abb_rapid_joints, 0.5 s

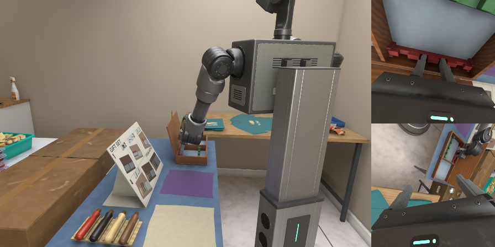R joints 110 11 -138 44 -53 70 120, 677 -194 440, -14 43 -89, -28 85 45, 110. L joints 23 8 -17 72 -12 -90 94, 559 270 39, 8 22 -97, -93 36 0, 34. Torso joints 913. Base. Camera -805 635 622, 93 -26 -27, -27 -96 1
T_ROB_R: MoveAbsJ [109.9,10.6,-138.0,43.8,-53.4,70.2,120.3], vmax, fine, tool0;
T_ROB_R: g_MoveTo 110.0;
T_ROB_L: MoveAbsJ [22.7,7.9,-16.9,72.3,-12.1,-90.5,94.2], vmax, fine, tool0;
T_ROB_L: g_MoveTo 33.9;
Set_torso [913.4];
Set_base [0.0,0.0,0.0];

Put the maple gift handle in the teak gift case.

T_ROB_R: MoveAbsJ [110.0,10.7,-137.8,44.0,-53.6,70.0,120.3], vmax, fine, tool0;
T_ROB_L: MoveAbsJ [20.7,7.0,-13.9,85.0,-12.9,-100.9,91.8], vmax, fine, tool0;
T_ROB_L: g_MoveTo 36.9;
